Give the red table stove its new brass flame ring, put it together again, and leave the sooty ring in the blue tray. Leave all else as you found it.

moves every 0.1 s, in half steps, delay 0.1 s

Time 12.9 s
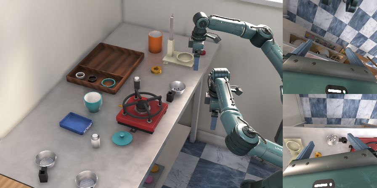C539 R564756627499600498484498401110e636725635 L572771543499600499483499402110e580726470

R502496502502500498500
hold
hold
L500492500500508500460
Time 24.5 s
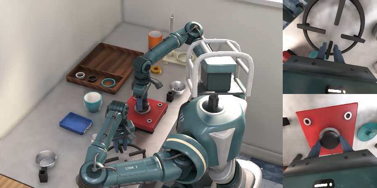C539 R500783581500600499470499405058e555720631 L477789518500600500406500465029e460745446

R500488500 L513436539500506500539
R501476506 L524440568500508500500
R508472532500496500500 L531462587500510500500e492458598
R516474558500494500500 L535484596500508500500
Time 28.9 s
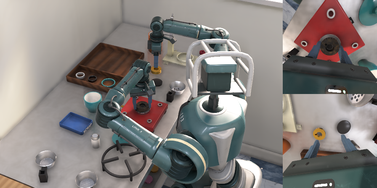C539 R517780664500600499497499400071e589736647 L499786580500600500401500484056e468736512

R501548529 L459444492500506500500
R500534510502498500500 L431452487500506500500
R501520504 L407470485500506500500e484492466
R500512500 L395486483500506500500e481500462
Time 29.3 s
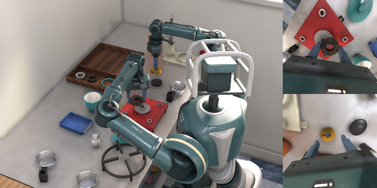C539 R517788672501600499500499400071e587740648 L490776579500600500401500487056e467733509

R500506500 L394496480500504500500e482506468
L394500480500504502500e485510473
L395500483500506502500e490508480
L395500483
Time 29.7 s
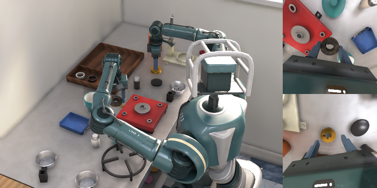C539 R517790672500600500500500400071e588740648 L467774575501600500400501491056e463734501

L393500482500504502500
L393502482502506502500
L395504483502506500500
L400516481500506502500
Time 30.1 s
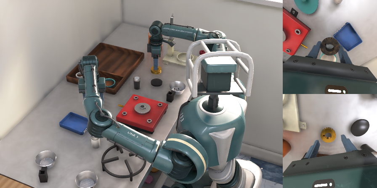C539 R517790672500600500500500400071e588740648 L444774571501600500400501495056e462736500

L410532483500506502500
L437544490500506502500
L466546496
L487534502
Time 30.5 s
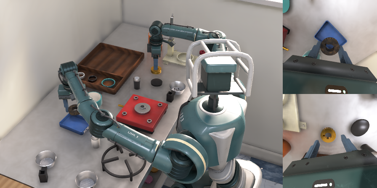C539 R517790672500600500500500400071e588740648 L425781567501600500400501499056e462741504

L496520501500502500500
L500508500
L502502500
L502500500
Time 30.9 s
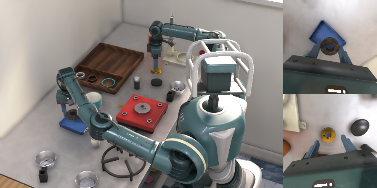C539 R517790672500600500500500400071e588740648 L423786567500600499400500500056e462744504

hold
hold
R502510502 L502508500e498500498
R503522505 L506520501e498500491
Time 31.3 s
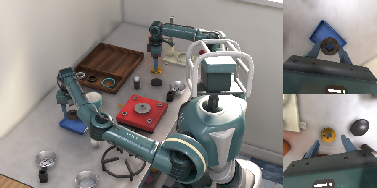C539 R517790672500600500500500400071e588740648 L423787567500600500400500500056e462744504

R503534505 L510532502e494510487
R503542505 L512536502
R503536505 L508532501
R502526500500500500478 L504524501
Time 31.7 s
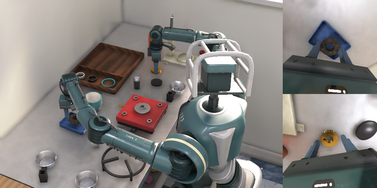C539 R517798673501600500500500400071e588742648 L425794567500600499400500500056e461746502

R500512500 L502520500
R500504500 L500518500
L500514500
L500510500
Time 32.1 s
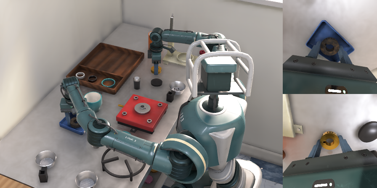C539 R517800673500600500500500400055e588744648 L425799567500600499400500500056e460749502

L500510500
R500500500500500500493 L500510500
R500492500500500500504
R500480500500502500500
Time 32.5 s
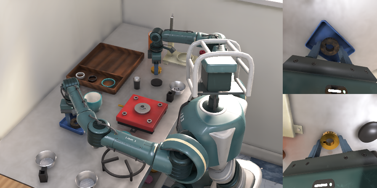C539 R517800673501600500500500400055e588744648 L425799567500600500400500500056e460749501

R498458500500512500500
R498442500500522500500e497476495
R495430493500528500500e497470493
R495424485498534500500e495470493
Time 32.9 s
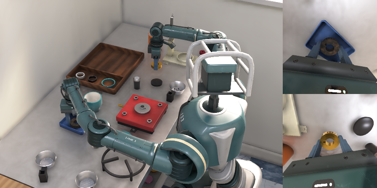C539 R517790673500600500489500401055e588741648 L425799567500600500400500500056e460749501

R491432470498538500500
R490448457500538500500
R486464443500536498500
R485474428498538498500
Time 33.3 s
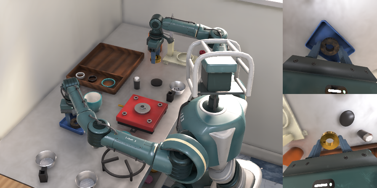C539 R516777665500600500461500408055e588735647 L425799567500600500400500500056e460749501

R481486417498538500500
R480494411498538500500e493484495
R481498407498538500500e491478492
R481500405500538500500
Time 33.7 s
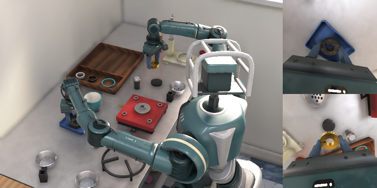C539 R512775647500600500437500423055e587732646 L425799567500600500400500500056e460749501

R481500405498538498500
R479498405498538498500
R479498407498538500500
R481498407498538500500e466470484
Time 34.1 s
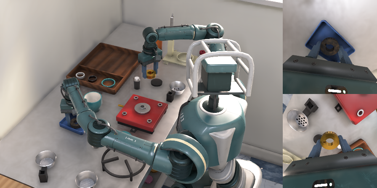C539 R508775626500600500417500444055e582728644 L425799567500600500400500500056e460749501

R481498407500538500500e461466479
R479498407500538500500e456466474
R481498407498538500500e453466471
R480498409498538498500e451466467
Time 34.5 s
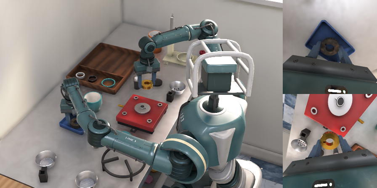C539 R504775605500600500405500469055e573721639 L425799567500600500400500500056e460749501

R480502411500538500500e450468464
R483508417500538500500e454472463
R486514434498534500500
R490520453498528500500
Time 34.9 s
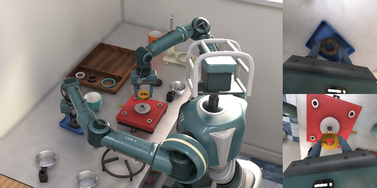C539 R501776586500600500400500497055e562714631 L425799567500600500400500500056e460749501

R495518475500518500500
R498512491500510500500
R498506498
R498504500500502500500
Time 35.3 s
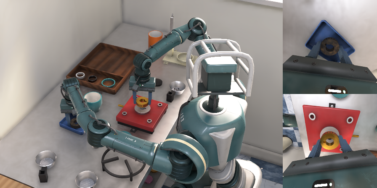C539 R500780581499600500400499510055e558713628 L425799567500600500400500500056e460749501

hold
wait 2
L500500500
hold
hold
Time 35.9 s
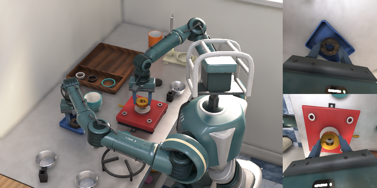C539 R499781581499600500401499510055e558713628 L425799567500600500400500500056e460749501

L500500500
L500500500500500500510
R502506500500504500500 L500500500500500500508
R502514500500506500500
